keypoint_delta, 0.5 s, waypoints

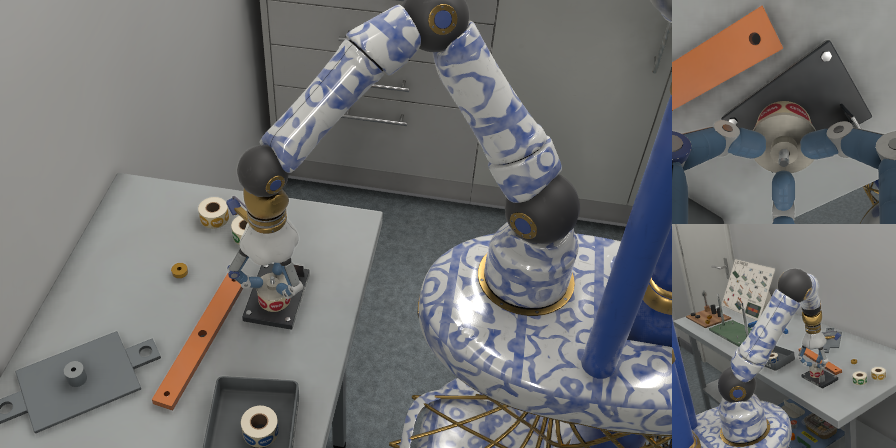R -117 1097 909, -1 100 0, 98 1 21, 30, tips 0 -23 132, 19 11 132, -20 11 132. Base. Camera 1152, -1 73 69, 100 1 0

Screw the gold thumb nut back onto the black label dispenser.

R429471530491500499507500499t500497500i503502500m496502500 B500500500
